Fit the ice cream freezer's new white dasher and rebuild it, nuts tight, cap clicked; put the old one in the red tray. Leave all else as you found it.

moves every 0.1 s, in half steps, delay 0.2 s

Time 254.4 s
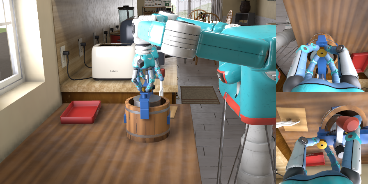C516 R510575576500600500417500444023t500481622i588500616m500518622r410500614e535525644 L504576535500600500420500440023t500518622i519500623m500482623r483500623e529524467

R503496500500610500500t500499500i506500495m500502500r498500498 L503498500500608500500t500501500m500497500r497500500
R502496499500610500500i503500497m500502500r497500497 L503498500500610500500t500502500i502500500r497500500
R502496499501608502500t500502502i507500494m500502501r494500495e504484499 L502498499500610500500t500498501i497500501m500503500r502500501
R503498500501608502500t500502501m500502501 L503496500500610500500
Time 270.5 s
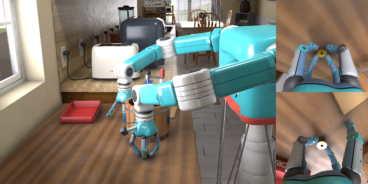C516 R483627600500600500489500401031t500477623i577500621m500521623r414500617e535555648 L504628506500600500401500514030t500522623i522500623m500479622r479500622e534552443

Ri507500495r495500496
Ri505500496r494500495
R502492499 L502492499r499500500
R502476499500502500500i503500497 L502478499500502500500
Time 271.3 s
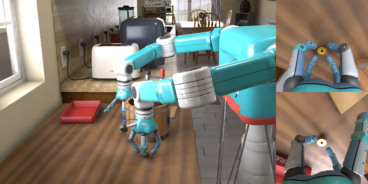C516 R483622600501600500487500401039t500474623i595500609m500526623r404500609e535553648 L504624506500600500401500516040t500527623i526500623m500474623r473500623e535550443

R502404499500524500500 L503408500500518500500t500513499i514500500m500486499r486500500
R503396500500528500500e502442506 L503402500500520500500t500510500m500489500
R503396500500528500500 L503400500500522500500
R502396499500528500500 L502400499500522500500t500502500r498500500
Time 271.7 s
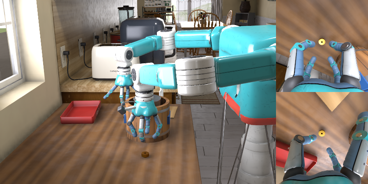C516 R483605599500600499473500404043t500472623i596500608m500528623r404500609e536545651 L504607506500600500404500526058t500536623i535500624m500465623r465500623e535541441

R502398499500528500500 L501402502498522501500i501500500m500499500
R505396503500530500500 L502402509498522501500
R513400510500530500500 L505404519499524498500
R530416525500532500500 L508420545499526498500
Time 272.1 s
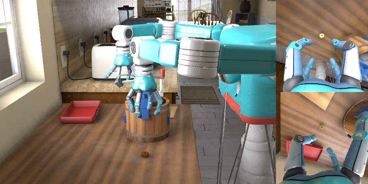C516 R483583599500600499452499412043t500472623i596500608m500528623r404500609e536533650 L504586506499600500409499542068t500541623i540500623m500459623r460500623e536530441

R548438541500534500500 L506444572500526500500
R562464555500532500500e547474562 L507468589500526500500
R566486557500526500500 L508486596500524500500
R555496543502520499500 L508496596500522500500
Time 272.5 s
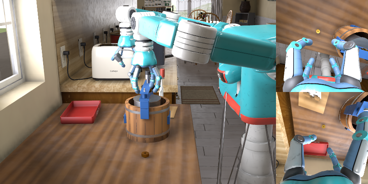C516 R490565605500600500432499427043t500472623i596500608m500528623r404500609e541525656 L504569515500600500419500559069t500541623i541500623m500459623r459500623e534522449

R536498530502514499500 L508498596500520500500
R520498515 L507500592500520500500
L506502582501518502500
L506508559501514502500
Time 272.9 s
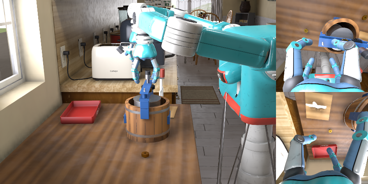C516 R501563615499600500421500439043t500472623i596500608m500528623r404500609e550522667 L506568537501600500431501572069t500541623i541500623m500459623r459500623e529522469

L503512533501510502500
L503508513500506500500
L502502503500502500500
hold
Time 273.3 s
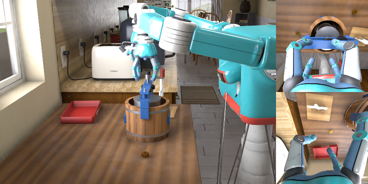C516 R502563615500600500421500439043t500472623i596500608m500528623r404500609e551522668 L506570551500600500439500580069t500541623i541500623m500459623r459500623e528523482

hold
Rt500499501m500501501 L502496499
Rt500493502i497500503m500507502r503500502
Rt500479504i490500508m500521504r510500507
Rt500469503i482500513m500535502r518500512
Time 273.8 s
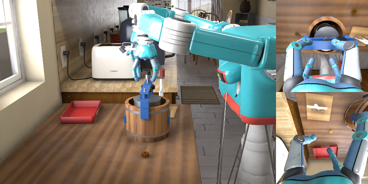C516 R501563615500600500421500439047t500470624i596500609m500530624r405500609e551522668 L506570551500600500440500580069t500541623i541500623m500459623r459500623e528523482

Rt500466498i480500512m500537498r518500510
Rt500477497i484500508m500526496r512500506
Rt500486496i491500504r505500501
hold
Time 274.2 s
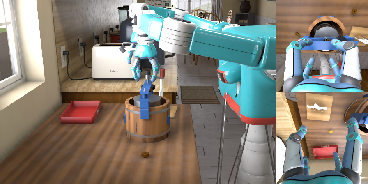C516 R501563615500600500421500439120t500434625i576500622m500567625r427500624e551522668 L506570551500600500440500580069t500541623i541500623m500459623r459500623e528523482

Rt500497499r498500498
Rr497500498
Rt500504500i495500500m500496500r500500497 L503500500
Rt500513500i488500500m500489500r508500497 L503514500
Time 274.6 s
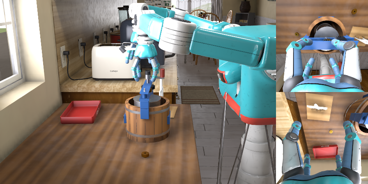C516 R501563615500600500421500439126t500427623i573500623m500572623r432500626e551522668 L506570551500600500440500580069t500541623i540500623m500459623r459500623e528523482

Ri488500500m500489500r508500497 L502528499
Rt500510500i489500500m500490500 L502534499
Rt500507500i489500500m500490500r508500499 L503536500
Rt500505500i489500500m500490499r510500499 L503536500
